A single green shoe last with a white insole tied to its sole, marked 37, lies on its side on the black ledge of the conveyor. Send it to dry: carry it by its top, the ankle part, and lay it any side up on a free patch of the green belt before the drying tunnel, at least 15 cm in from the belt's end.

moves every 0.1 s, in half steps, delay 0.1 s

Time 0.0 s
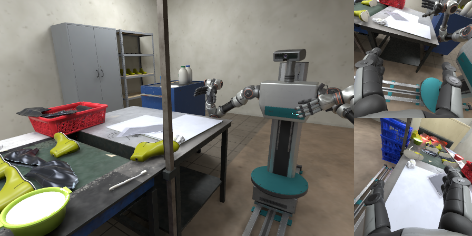C516 R548566614449527419417462540126t500425645i523574647m500574647r477574647e581623699 L663566519424537554552484584126t500576645i523426647m500426647r477426647e760607501

hold
R500496500 L500496500
R500486500e500488500 L500488500e500488500
R500474500e502474500 L500476500e500474500
R500464500e502464500 L500464500e500462500
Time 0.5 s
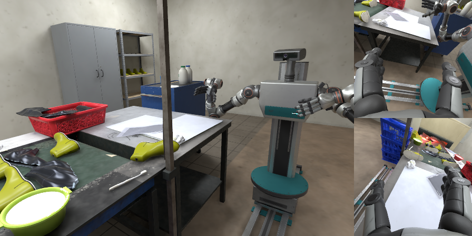C516 R548563614449527419417462540126t500425645i523574647m500574647r477574647e580622699 L663564519424537554552484584126t500576645i523426647m500426647r477426647e760606501

R500454500e496454500 L500454500e498456498
R500448500e492448501 L500448500e496452496
R500454500e496454502 L500454500e498456498
R500460500e500460500 L500458500e500460500
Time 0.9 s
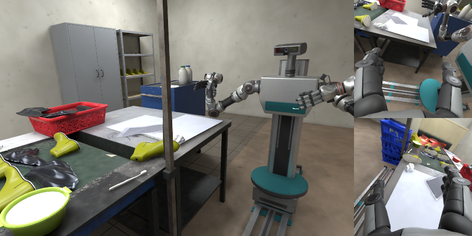C516 R548553614449527419417462540126t500425645i523574647m500574647r477574647e579612699 L663554519424537554552484584126t500576645i523426647m500426647r477426647e760596500

R500460500e500460500 L500460500e500460500
R500460500e500460500 L500460500e500460500
R500462500e502464500 L500462500e502462500
R500462500e502464500 L500462500e502462500
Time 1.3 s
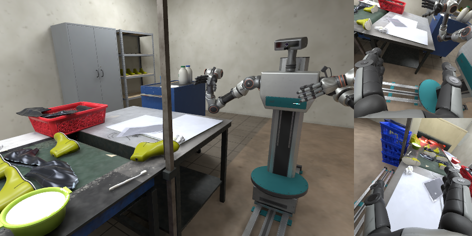C516 R548545614449527419417462540126t500425645i523574647m500574647r477574647e579603699 L663546519424537554552484584126t500576645i523426647m500426647r477426647e760587500

R500462500e502462500 L500462500e500462500
R500460500e500460500 L500458500e500460500
R500462500e502462500 L500460500e500460500
R500460500e500460500 L500462500e500460500
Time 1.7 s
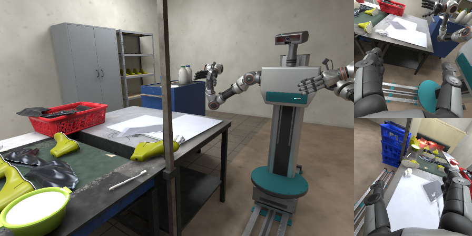C516 R548535614449527419417462540126t500425645i523574647m500574647r477574647e579594699 L663536519424537554552484584126t500576645i523426647m500426647r477426647e760578500

R500460500e500460500 L500462500e500460500
R500462500e502462498 L500462500e502462500
R500470500e510472499 L500470500e504466504
R500482500e510484499 L500482500e504478504
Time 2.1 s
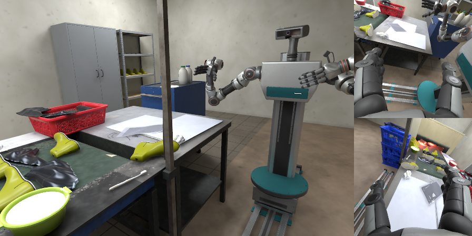C516 R548527614449527419417462540126t500425645i523574647m500574647r477574647e579586699 L663527519424537554552484584126t500576645i523426647m500426647r477426647e760570500

hold
hold
hold
hold
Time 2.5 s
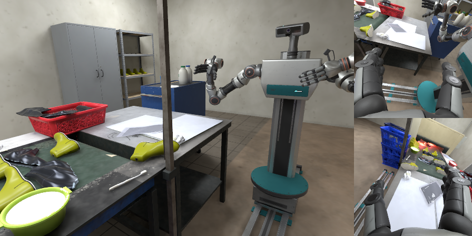C516 R548526614449527419417462540126t500425645i523574647m500574647r477574647e581584699 L663526519424537554552484584126t500576645i523426647m500426647r477426647e760567501

hold
R500500500
R500508500500500498500
R498526500503500492500e513504515
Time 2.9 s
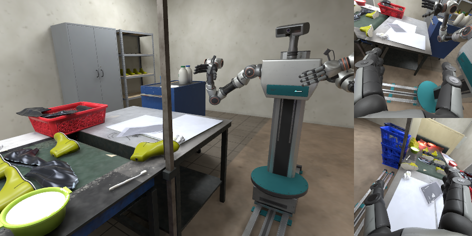C516 R548526614449527419417462540126t500425645i523574647m500574647r477574647e581584699 L663526519424537554552484584126t500576645i523426647m500426647r477426647e760567501

R494544500505498488500e524504530
R494562504507498482500e535506539
R495578508508500478500e545508545
R495592514508502475500e554504556
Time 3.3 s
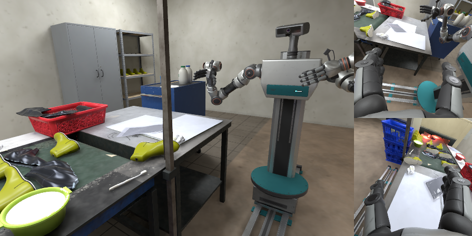C516 R547537614453536420412470538126t500425645i523574647m500574647r477574647e586585704 L663526519424537554552484584126t500576645i523426647m500426647r477426647e760567501

R496600522510502473500e560498562
R500602530510504473500e561488565
R503600536510506473500e561482565
R505594542510508473500e558476560
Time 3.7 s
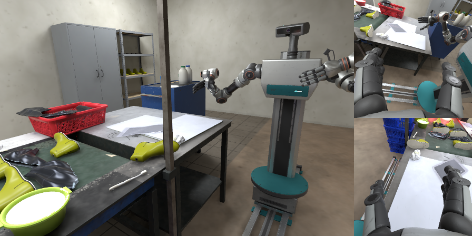C516 R547560619460550424409485539126t500425645i523574647m500574647r477574647e599585717 L663526519424537554552484584126t500576645i523426647m500426647r477426647e760567501

R505584544510508477500e552470554
R507572543509508481500e545470547
R507554537509506485500e533474537
R504536524507504490500e520480524
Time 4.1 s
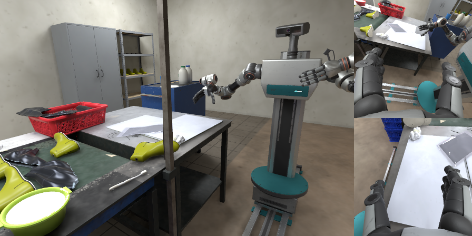C516 R548577629465562430410498543126t500425645i523574647m500574647r477574647e611579729 L663526519424537554552484584126t500576645i523426647m500426647r477426647e760567501

R501518512502502494500e509488513
R502506504
R500500502
hold
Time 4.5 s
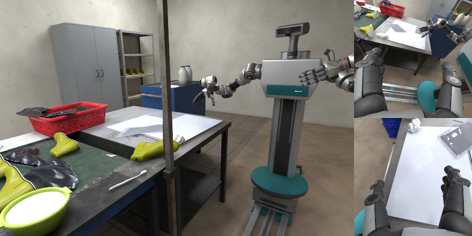C516 R549581631466564431410500544126t500425645i523574647m500574647r477574647e614577733 L663526519424537554552484584126t500576645i523426647m500426647r477426647e760567501

R500500500
hold
B504500500
B511500500
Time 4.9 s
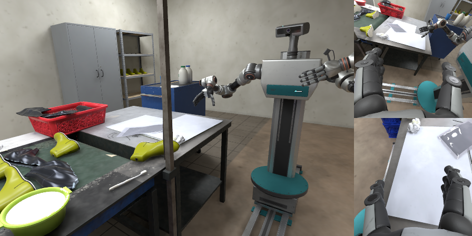C516 R549581631466564431410500544126t500425645i523574647m500574647r477574647e614577733 L663526519424537554552484584126t500576645i523426647m500426647r477426647e760567501

B518500500
B524500500
B530500500
B536500500
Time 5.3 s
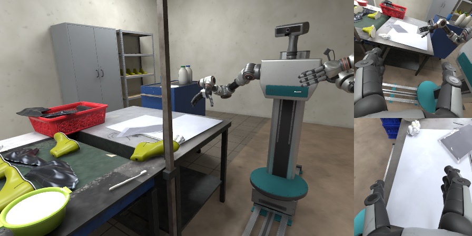C516 R544581624466564431410500544126t500425645i523574647m500574647r477574647e610577727 L658526512424537554552484584126t500576645i523426647m500426647r477426647e756567495

B542500500
B547500500
B552500500
B556500500
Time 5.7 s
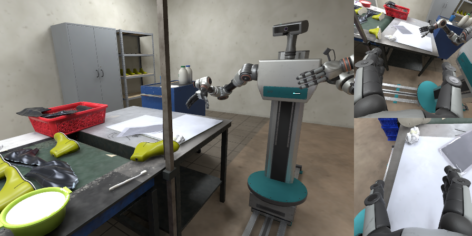C516 R533581609466564431410500544126t500425645i523574647m500574647r477574647e600577712 L647526497424537554552484584126t500576645i523426647m500426647r477426647e746567480

B560500500
B564500500
B567500500
B568500500
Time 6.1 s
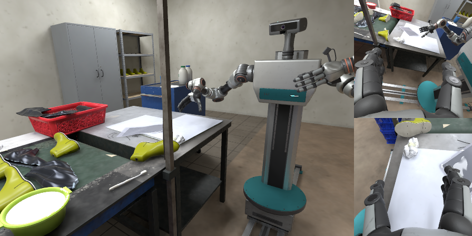C516 R517581586466564431410500544126t500425645i523574647m500574647r477574647e585577691 L631526474424537554552484584126t500576645i523426647m500426647r477426647e731567458

B570500500
B571500500
B572500500
B572500500
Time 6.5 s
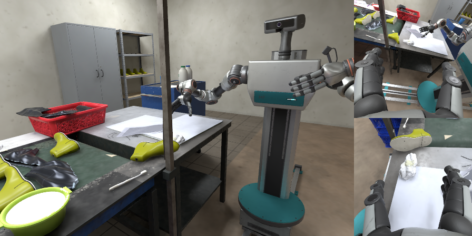C516 R502581564466564431410500544126t500425645i523574647m500574647r477574647e567577665 L616526452424537554552484584126t500576645i523426647m500426647r477426647e713567433

B571500499
B569500499
B567500500
B565500500
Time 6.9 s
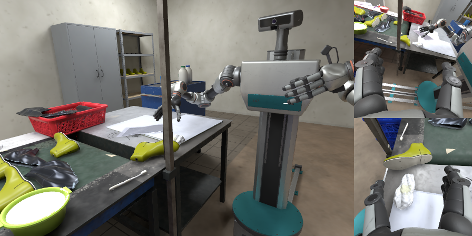C516 R482581535466564431410500545126t500425645i523574647m500574647r477574647e549577640 L595526423424537554552484584126t500576645i523426647m500426647r477426647e695567407

B562500500
B558500500
B553500500
B549500500
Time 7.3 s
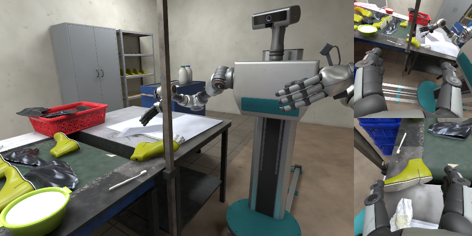C516 R466581513466564431410500545126t500425645i523574647m500574647r477574647e533577617 L580526401424537554552484584126t500576645i523426647m500426647r477426647e679567385

B544500500
B538500500
B533500500
B527500500
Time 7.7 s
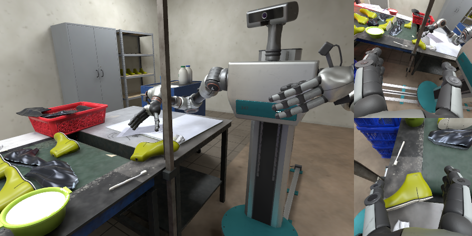C516 R456581499466564431410500545126t500425645i523574647m500574647r477574647e522577601 L570526387424537554552484584126t500576645i523426647m500426647r477426647e668567368

B520500500
B513500500
B507500500
hold
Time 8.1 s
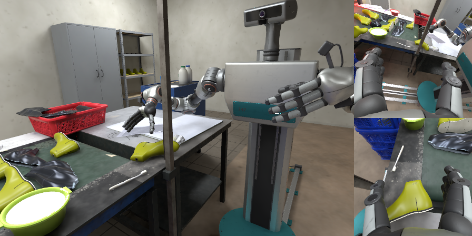C516 R451581491466564431410500545126t500425645i523574647m500574647r477574647e517577593 L565526379424537554552484584126t500576645i523426647m500426647r477426647e663567361

hold
hold
hold
hold
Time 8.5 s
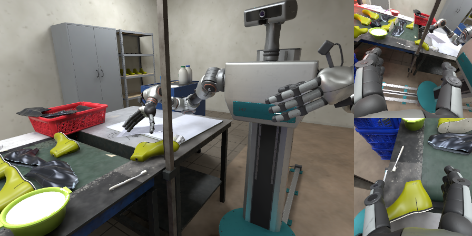C516 R451581492466564431410500545126t500425645i523574647m500574647r477574647e516577593 L565526379424537554552484584126t500576645i523426647m500426647r477426647e662567360

R500506498502500498500
R498514498506500498500
R496524496512500495500
R497536492519500493500
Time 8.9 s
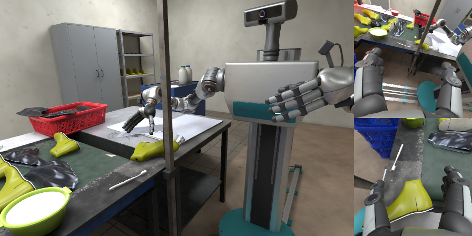C516 R451583491467567433411500545126t500425645i523574647m500574647r477574647e515576593 L565526379424537554552484584126t500576645i523426647m500426647r477426647e662567360

R495548490523502492500
R495556490527502490500
R495552490525500490500
R497542492521500491500
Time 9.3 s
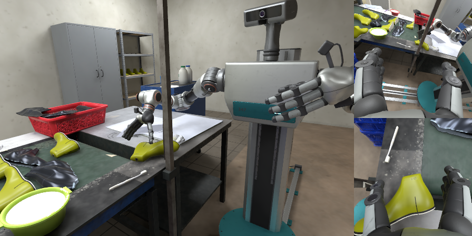C516 R450593489471578445411498545126t500425645i523574647m500574647r477574647e506570591 L565526379424537554552484584126t500576645i523426647m500426647r477426647e662567360

R498528496515500493500
R498516498510500497500
R500508498504500498500
hold
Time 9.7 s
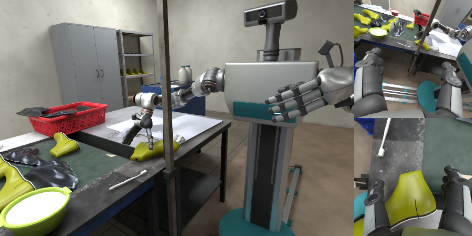C516 R449600488475586455411497545126t500425645i523574647m500574647r477574647e498565589 L565526379424537554552484584126t500576645i523426647m500426647r477426647e662567360

hold
hold
R498504500504500498500
R498512500506502498500
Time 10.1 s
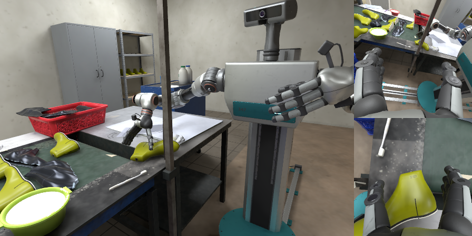C516 R449600488475586455411498545126t500425645i523574647m500574647r477574647e498565589 L565526379424537554552484584126t500576645i523426647m500426647r477426647e662567360

R500526500510502497500
R500536500514500495500
R500540498512500495500
R500538498508500495500
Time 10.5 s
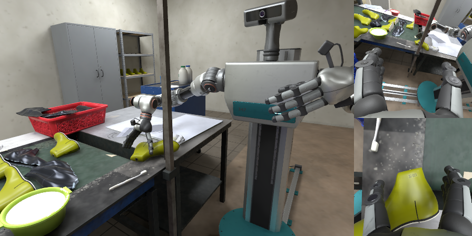C516 R449606488477589462411497545126t500425645i523574647m500574647r477574647e493563587 L565526379424537554552484584126t500576645i523426647m500426647r477426647e662567360

R500532500506500496500
R500524500
R500518500
R500514500502500500500
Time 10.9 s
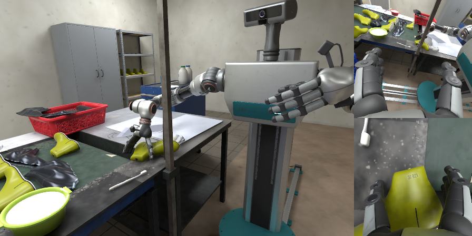C516 R449613488479592466411497545126t500425645i523574647m500574647r477574647e491562586 L565526379424537554552484584126t500576645i523426647m500426647r477426647e662567360

R500508500
hold
hold
Rt500502500i500498500m500498500r500498500
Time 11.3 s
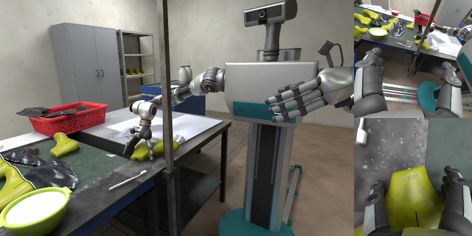C516 R449615488479592467411496545126t500425645i523574647m500574647r477574647e490562585 L565526379424537554552484584126t500576645i523426647m500426647r477426647e662567360

Rt500508500i500492500m500492500r500492500
Rt500512500i500488500m500488500r500488500
Rt500511500i500489500m500489500r500489500
Rt500508499i500490499m500490499r500490499
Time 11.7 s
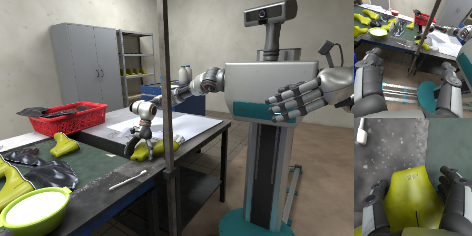C516 R449615488479592467411496545111t500434646i523563647m500563647r477563647e490562586 L565526379424537554552484584126t500576645i523426647m500426647r477426647e662567360

Rt500507499i500489499m500489499r500489499
Rt500506500i500489500m500489500r500489500
Rt500507500i500488500m500488500r500488500
Rt500495500i500487500m500487500r500499500
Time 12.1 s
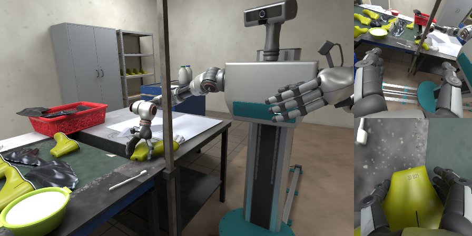C516 R449615488479592467411496545091t500441645i523550647m500550647r477551646e490562586 L565526379424537554552484584126t500576645i523426647m500426647r477426647e662567360

Ri500488500m500488500
Rt500507501i500499500m500499500r500497500
Rt500523501i500498500m500497500r500492500
Rt500534499i500493499m500491499r500486500
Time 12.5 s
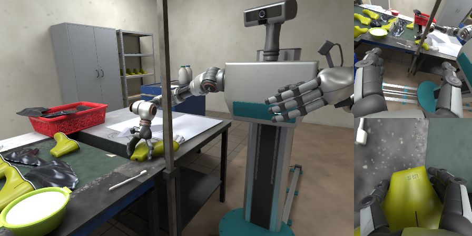C516 R449615488479592467411496545091t500438645i523540647m500547647r477551646e490562585 L565526379424537554552484584126t500576645i523426647m500426647r477426647e662567360

Rt500532499i500491499m500485499r500482500
Rt500529498i500488499m500477499r500474499
Rm500475498r500472498
hold
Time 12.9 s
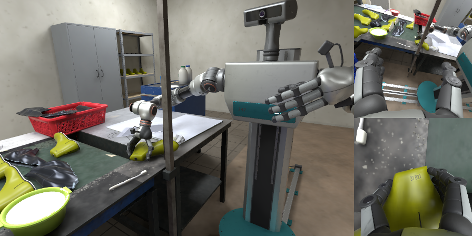C516 R449615488479592467411495545083t500448645i523538646m500549646r477553646e490562585 L565526379424537554552484584126t500576645i523426647m500426647r477426647e662567360

Rm500476498
hold
hold
hold
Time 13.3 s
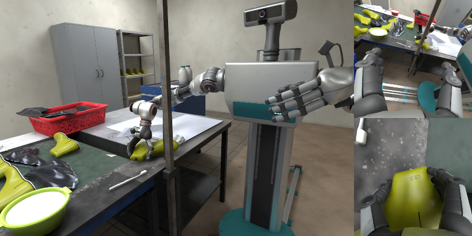C516 R449615488478592467411495545083t500447645i523537646m500548646r477552646e490562586 L565526379424537554552484584126t500576645i523426647m500426647r477426647e662567360

hold
R502496502
hold
hold
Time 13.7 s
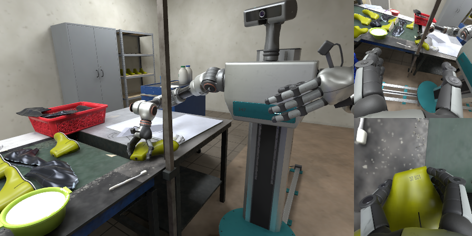C516 R449615488478592467411495545083t500447645i523537646m500548646r477552646e491562586 L565526379424537554552484584126t500576645i523426647m500426647r477426647e662567360

R500498500
hold
R500496500
R500490500
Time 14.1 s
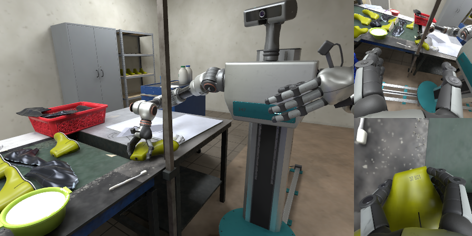C516 R449615488478592467411495545083t500447645i523537646m500548646r477552646e491562586 L565526379424537554552484584126t500576645i523426647m500426647r477426647e662567360

R500480500
R500468500
R502460500500500498500
R502454500
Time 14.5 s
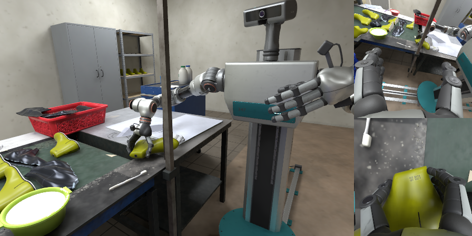C516 R449610488478592466411496545083t500447645i523537646m500548647r477552646e491561586 L565526379424537554552484584126t500576645i523426647m500426647r477426647e662567360

R502462500
R500474500
R500486500
hold
